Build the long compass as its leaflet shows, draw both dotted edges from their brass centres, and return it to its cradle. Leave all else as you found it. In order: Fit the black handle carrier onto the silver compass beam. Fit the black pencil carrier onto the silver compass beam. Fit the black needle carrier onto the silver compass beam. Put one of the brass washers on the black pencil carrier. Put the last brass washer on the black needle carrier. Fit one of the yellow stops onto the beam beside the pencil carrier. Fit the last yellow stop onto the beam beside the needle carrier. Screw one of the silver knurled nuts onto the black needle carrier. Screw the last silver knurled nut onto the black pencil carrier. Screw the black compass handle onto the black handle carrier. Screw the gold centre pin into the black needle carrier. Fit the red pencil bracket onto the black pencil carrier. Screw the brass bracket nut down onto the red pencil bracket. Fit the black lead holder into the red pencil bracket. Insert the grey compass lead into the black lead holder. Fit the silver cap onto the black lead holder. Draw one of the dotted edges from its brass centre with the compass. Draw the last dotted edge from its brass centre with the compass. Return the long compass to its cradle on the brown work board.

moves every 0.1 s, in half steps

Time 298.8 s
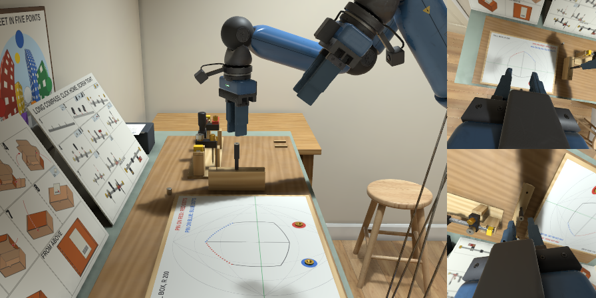C518 R507575514500600500547500412028e582532537 L531536437441581502502500600040e620547444

hold
hold
hold
R500500502
hold
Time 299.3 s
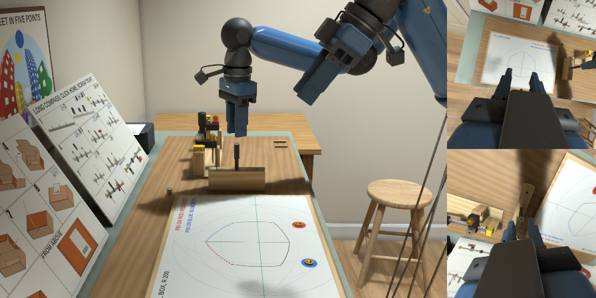C518 R507576514500600500547500412028e582532538 L531536437441581502502500600040e620547444

hold
hold
R500510500
R500520500
R500532500
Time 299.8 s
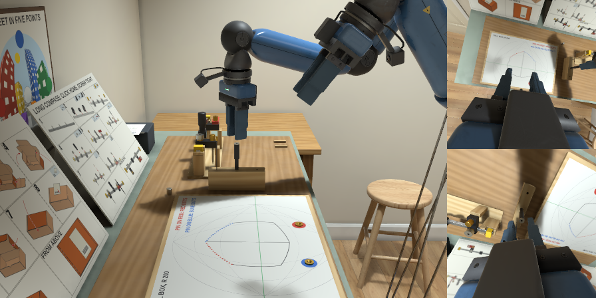C518 R507578514500600500547500412028e582532538 L531536437441581502502500600040e620547444

R500540500498500500500
R502542500
R502540502
R500530500
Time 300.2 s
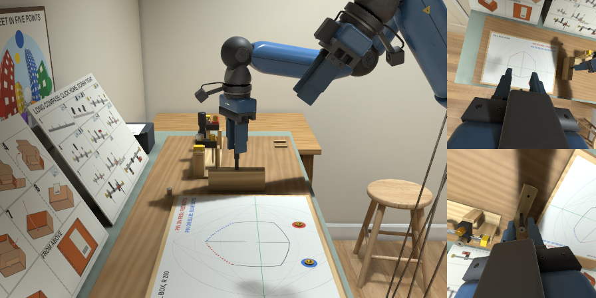C518 R507587515500600499547499412028e583533538 L531536437441581502502500600040e620547444

R500518500
R500508500
hold
hold
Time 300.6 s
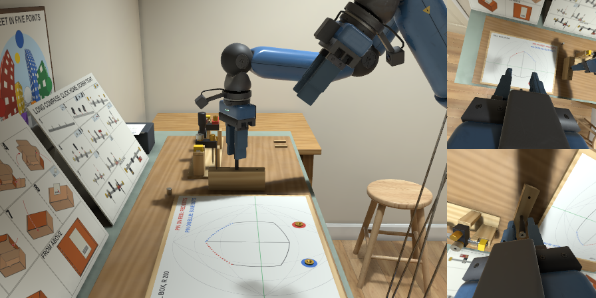C518 R507590515500600499547499412028e583533538 L531536437441581502502500600040e620547444

R500500500500500500472
hold
hold
hold
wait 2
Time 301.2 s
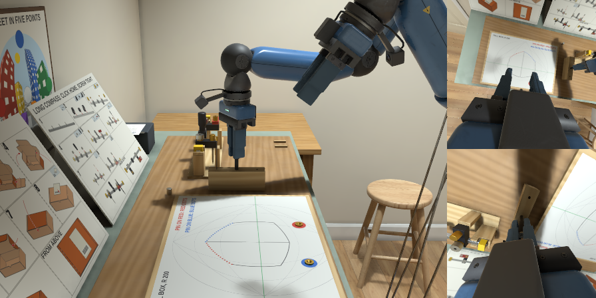C518 R507590515500600499547499412012e583533538 L531536437441581502502500600040e620547444

hold
hold
R502484500
R502464500
R500440500
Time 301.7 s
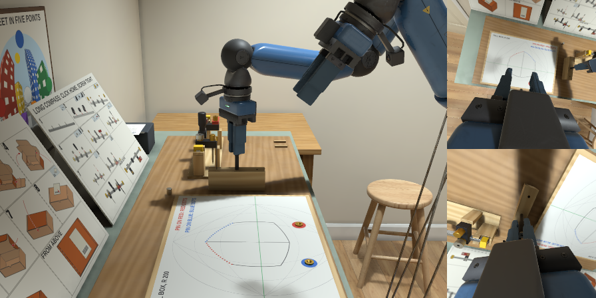C518 R507586515500600499547499412012e583533538 L531536437441581502502500600040e620547444

R500424502
R498432518500496500500
R494450542500492500500
R488464573500486500500
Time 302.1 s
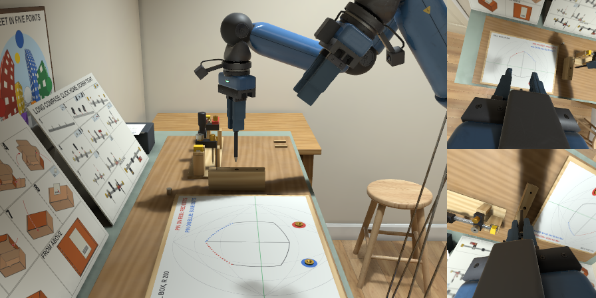C518 R506572519499600499550500413012e581532540 L531536437441581502502500600040e620547444

R482472599502482502500
R480474612502480502500
R480474616502480502500
R480472616502480502500
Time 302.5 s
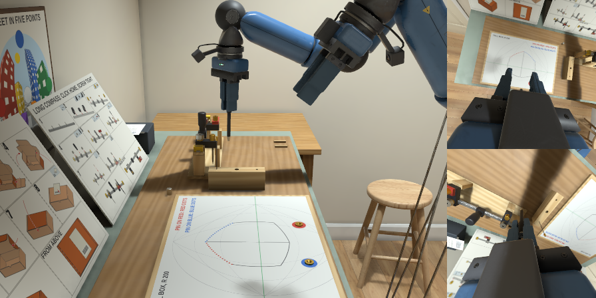C518 R502566542498600499562501422012e579531549 L531536437441581502502500600040e620547444

R480472616502478502500
R480472616502478502500
R480472616502478500500
R482472617502478498500
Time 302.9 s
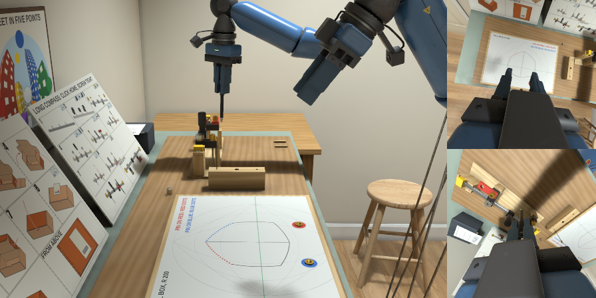C518 R497560568497600499574502433012e574527559 L531536437441581502502500600040e620547444

R482474615502480498500
R483482605500482498500
R486492589500484498500
R489518563500488498500
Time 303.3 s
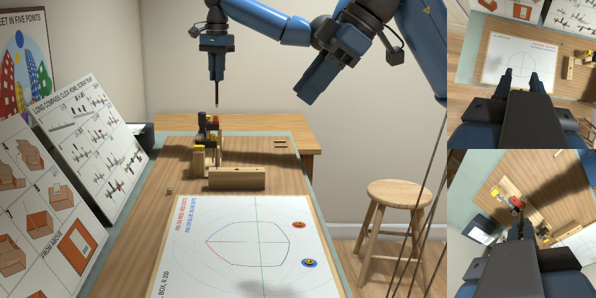C518 R493556591499600499583500444012e568520571 L531536437441581502502500600040e620547444

R495540538
R498538516502498500500
R502526502502498500500
R500514498
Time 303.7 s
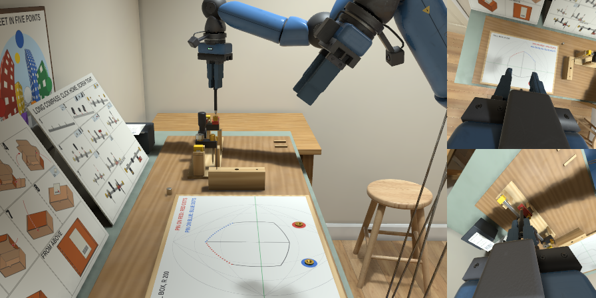C518 R493564596500600500585500447012e568519573 L531536437441581502502500600040e620547444

hold
hold
hold
hold
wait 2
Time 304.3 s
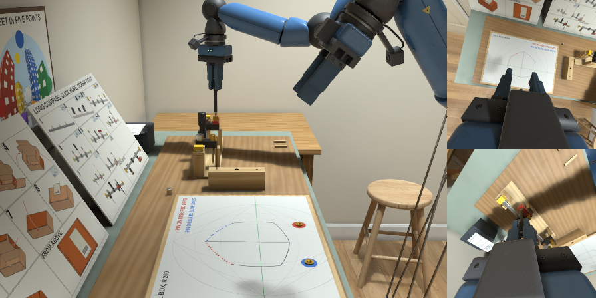C518 R492564596500600500585500447012e568519573 L531536437441581502502500600040e620547444

R502512498
R502526498
R502548498
R500566500
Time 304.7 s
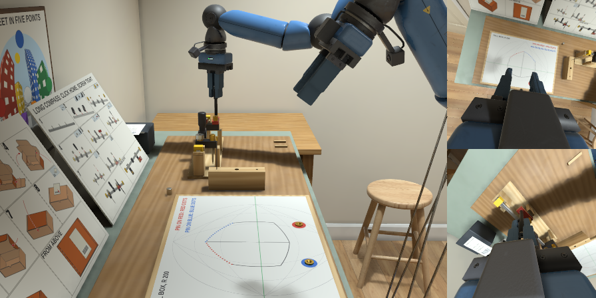C518 R493572596500600500585500447012e569520572 L531536437441581502502500600040e620547444

R502570500
R500562500
R500546500
R500528500
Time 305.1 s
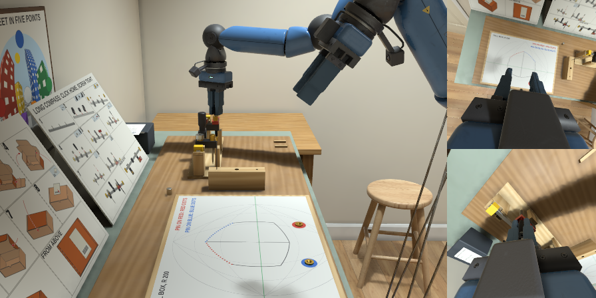C518 R493585596500600500585500447012e569520572 L531536437441581502502500600040e620547444

R502512500
hold
R502504500500500498500
hold
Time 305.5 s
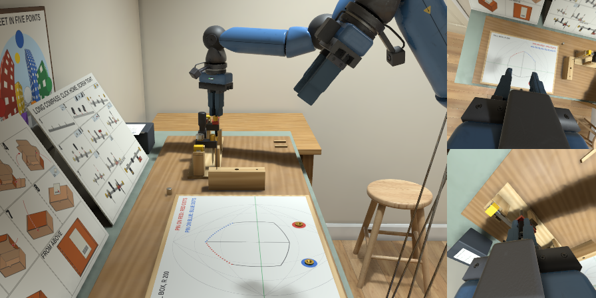C518 R493585596500600500585500447012e569520572 L531536437441581502502500600040e620547444

hold
R500508500
R500514500
R500520500
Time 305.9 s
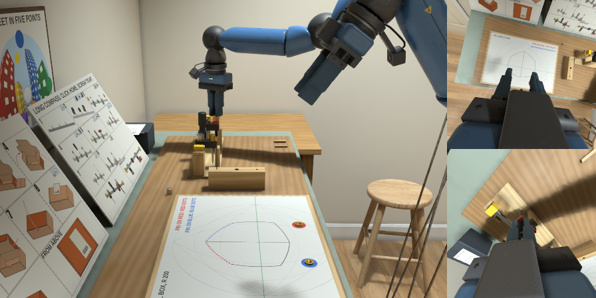C518 R493585596500600500585500447012e568520572 L532536437441580502502500600040e620547444

R502524500
R502528500
R502532500
hold
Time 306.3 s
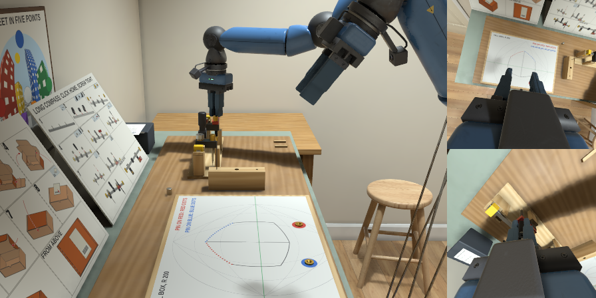C518 R493585596499600500585501447012e568519573 L532536436440580502502500600040e620547444

hold
R502524498
R502516498
R502508498
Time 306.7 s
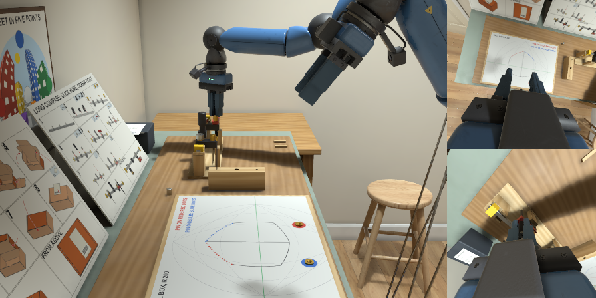C518 R493585596500600500585500447012e568520572 L532536437441580502502500600040e620547444

R502502498
hold
hold
hold
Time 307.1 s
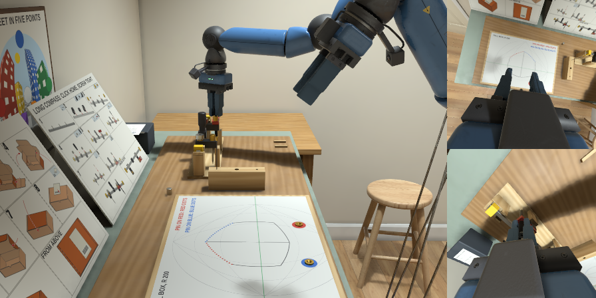C518 R493585596500600500585500447012e569520572 L531536437441581502502500600040e620547444

R502500498
R502500498500500500513
hold
hold
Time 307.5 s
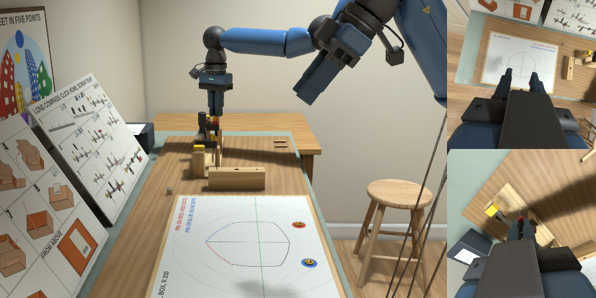C518 R493585596500600500585500447017e569521572 L531536437441581501502500600040e620547444

R500498500
hold
R500498500
hold
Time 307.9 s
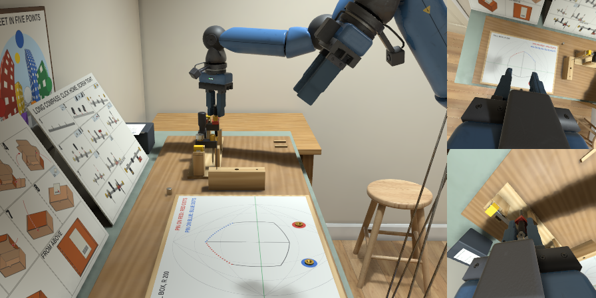C518 R493585596500600500585500447025e569521572 L531536437441581502502500600040e620547444

hold
hold
R500486500
R500468500
R500448498
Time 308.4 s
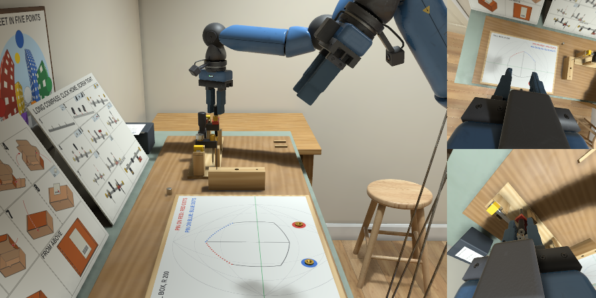C518 R493582596500600500585500447025e569521572 L531536437441581502502500600040e620547444

R501436492500498498497
R502444472504496499500
R501464448506496499500
R503482420509494495500
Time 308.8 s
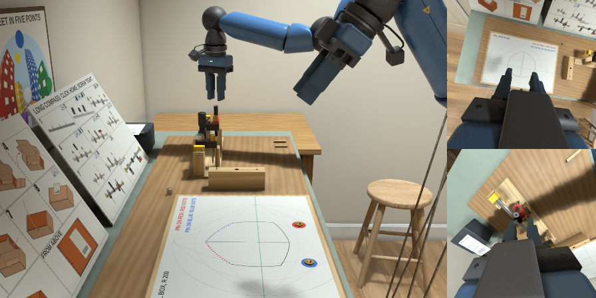C518 R493571590500600503586501449024e569522568 L531536437441581501502500600040e620547444

R502488399511490493500
R501492389513488494500
R502490387513490496500
R503490387513490496500
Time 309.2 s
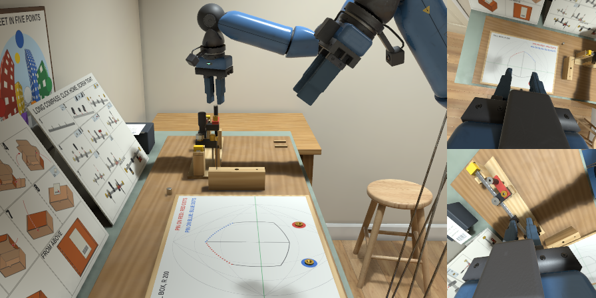C518 R493568566504599512590502456022e570524556 L531536437441581501502500600040e620547444

R503492389513490494500
R503492389511490493500
R502490387511490493500
R501490389511490493500
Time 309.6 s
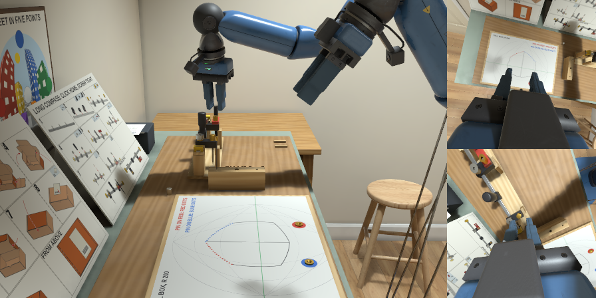C518 R494566542507597522593502463022e568521542 L531536437441581501502500600040e620547444

R501490391511490493500
R502490401511492493500
R502494415509492495500
R502510440505494497500
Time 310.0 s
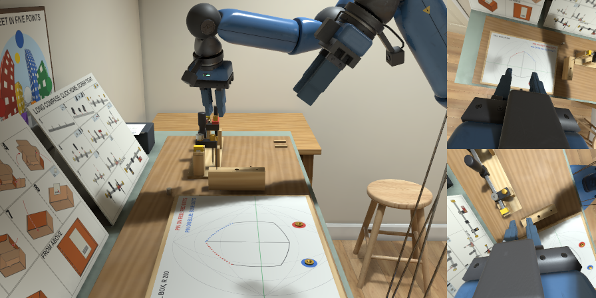C518 R494565520510595531595500470022e564514529 L531536437441581501502500600040e620547444

R501524464502496498500
R500526484
R501522496500500500500
R500514500
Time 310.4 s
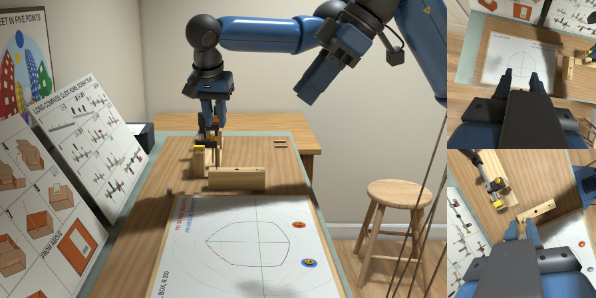C518 R494570515510594533596500471022e563511525 L531536437441581502502500600040e620547444

hold
hold
hold
hold
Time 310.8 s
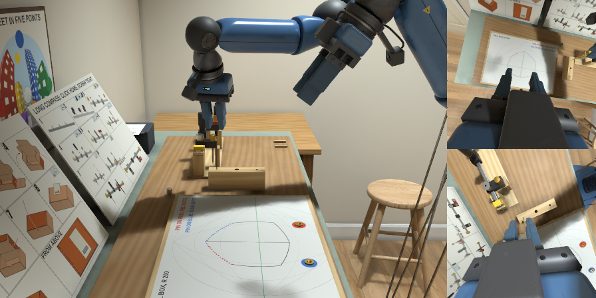C518 R494570515510594533596500471022e563511525 L531536437441581502502500600040e620547444

hold
hold
R500508500
R502518498502500502500
R502528498
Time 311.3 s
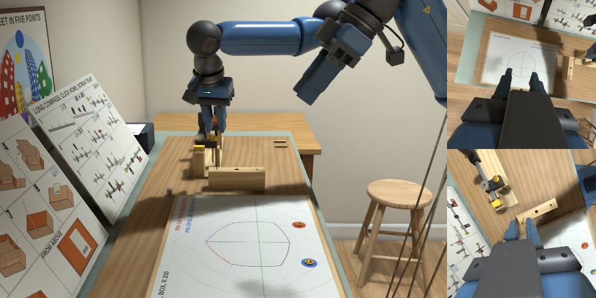C518 R494573515509594533596501471022e563511525 L531536437441581502502500600040e620547444

R502534498502498502500
R500526500
R500516500
R500506500
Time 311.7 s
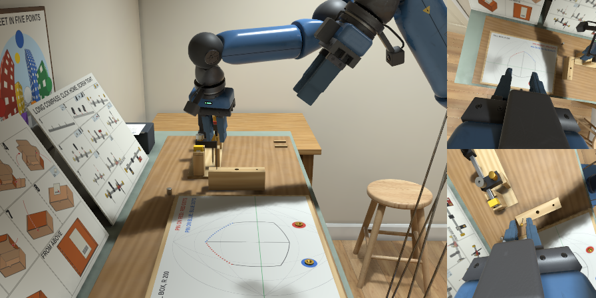C518 R495578515508594534596501472022e563510525 L531536437441581502502500600040e620547444

R500502500
R500500500500500500478
hold
hold
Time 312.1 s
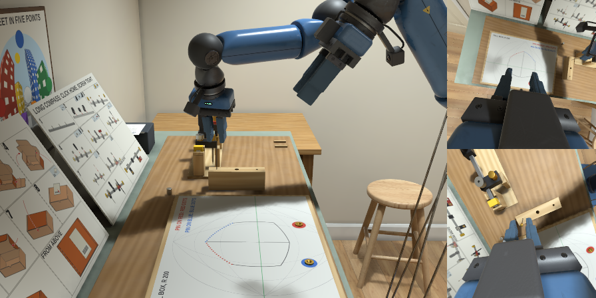C518 R495579514508594534596502472013e563510525 L531536437441581502502500600040e620547444

hold
hold
hold
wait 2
R500486500500500502500
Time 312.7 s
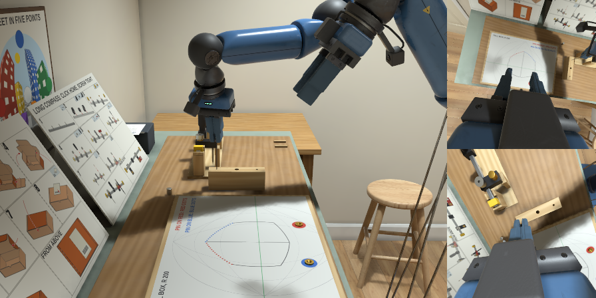C518 R495578515508594534596502472004e563510525 L531536437441581502502500600040e620547444

R500466500497500506500
R498438500496500512500
R497414504496498516500
R496404514496494518500
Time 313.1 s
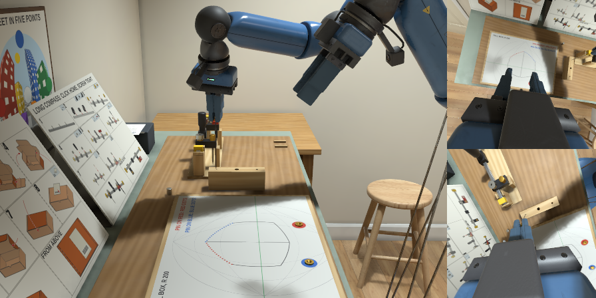C518 R494563515499595530596510473005e567517527 L531536437441581502502500600040e620547444

R493408533498492518500
R491430563500486514500
R489452591505480511500
R491468610507480505500
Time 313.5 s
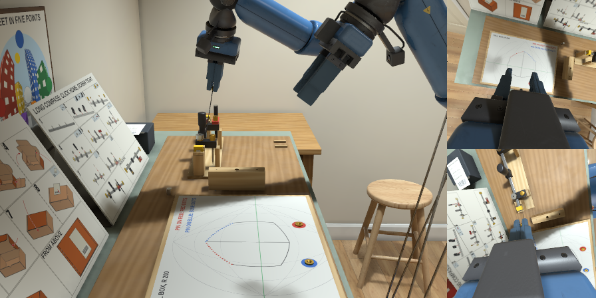C518 R492549530485594530597520485005e571523533 L531536437441581502502500600040e620547444

R492474616508480501500
R492474618508480497500
R494474616509480495500
R494474614509480495500
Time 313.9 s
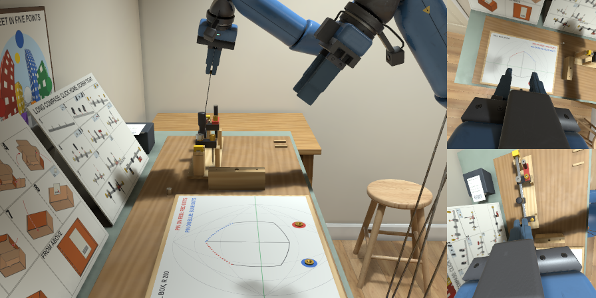C518 R490544556483593533598518501005e571525544 L531536437441581502502500600040e620547444

R494476614509480495500
R494476616507480491500
R495476612508482489500
R496478602506484489500
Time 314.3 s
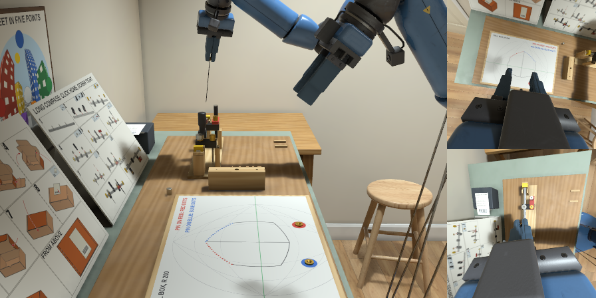C518 R489539581484592535598511516005e569523555 L531536437441581502502500600040e620547444

R498484589504486488500
R499500564500490488500
R500518540499494490500
R501524518499498492500
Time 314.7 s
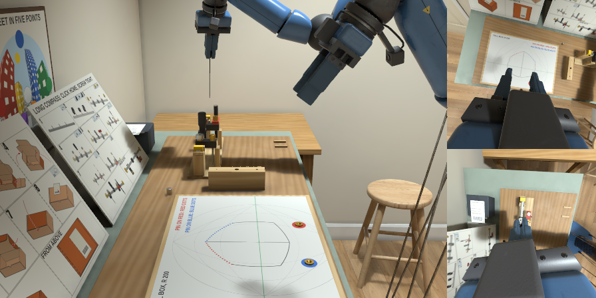C518 R489540594490593534597502523005e566520562 L531536437441581502502500600040e620547444

R501522504499500494500
R500512500499500496500
hold
hold
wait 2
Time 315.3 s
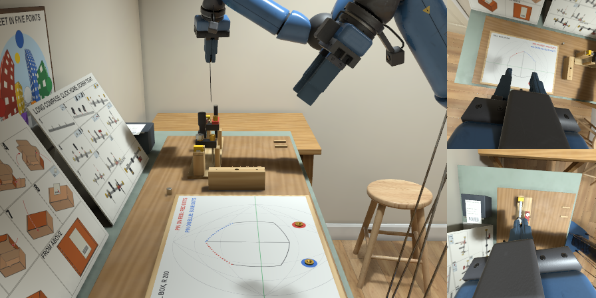C518 R489542594492594533597500523005e566519563 L531536437441581502502500600040e620547444

hold
hold
R512504504496500501500
R521506509492500501500
R521506511492500501500
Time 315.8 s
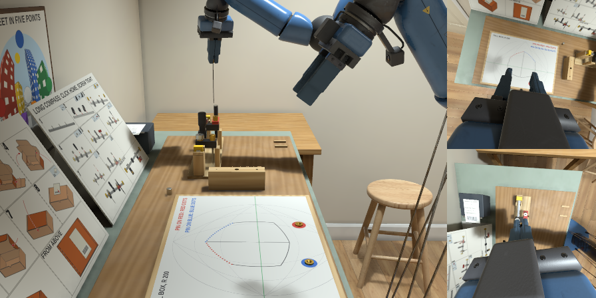C518 R491543595492595530597501523005e567521564 L531536437441581502502500600040e620547444

R515504508494500501500
R508504503
R502508500
R500510500
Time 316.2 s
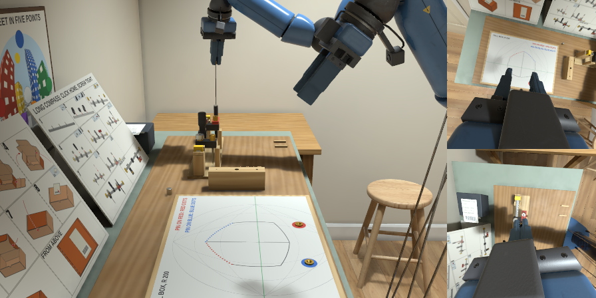C518 R493545596491596528597502523005e569522565 L531536437441581502502500600040e620547444

R500510500
R500508500
hold
hold
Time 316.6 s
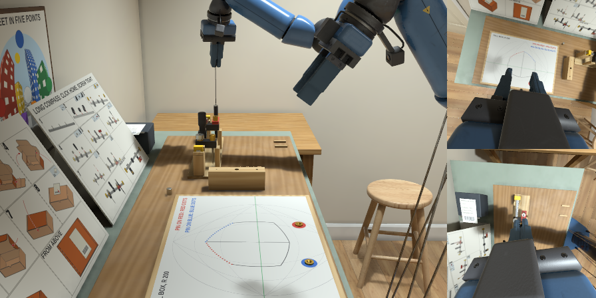C518 R493546596491596528597502523005e569523565 L531536437441581502502500600040e620547444

hold
R500514500
R500532500
R500552500
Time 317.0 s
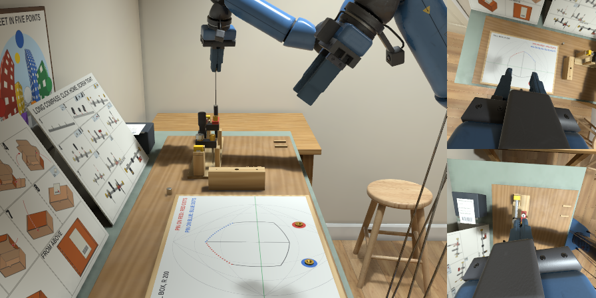C518 R493551596491596528597502523005e570524565 L531536437441581502502500600040e620547444

R500568500
R502576500
R500574500
R500568500
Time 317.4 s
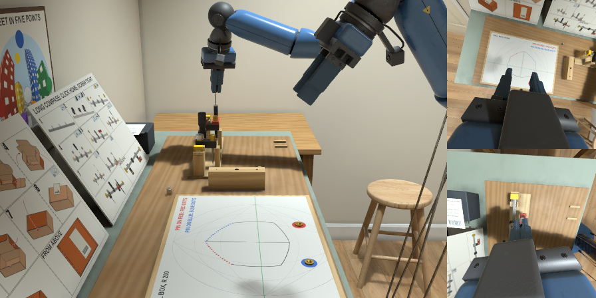C518 R493568596492596528597502523005e574527564 L531536437441581502502500600040e620547444

R500560500
R502544500
R502528500
hold
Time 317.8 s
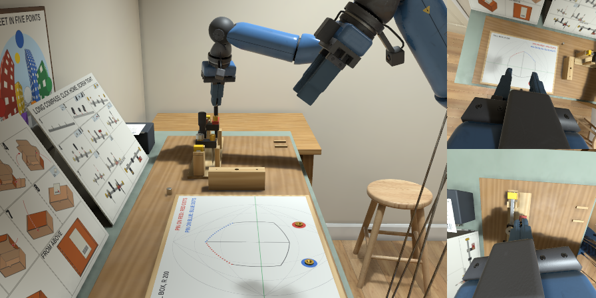C518 R493575596491596528597502523005e576528564 L531536437441581502502500600040e620547444

R500506498
hold
hold
R500510500
R500516500
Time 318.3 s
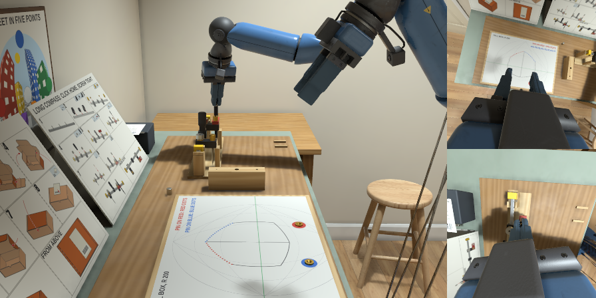C518 R493575596491595529597502523005e576528564 L532536437441580502502500600040e620547444

R500520500
R500526500
R500532500
R500536500
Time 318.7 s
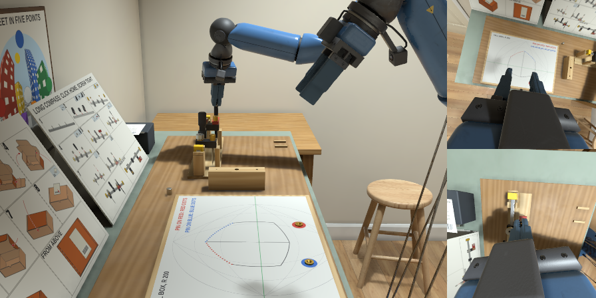C518 R493576596490595530597503523005e576528564 L532536437440580502502500600040e620547444

hold
hold
R500526498
R500518498
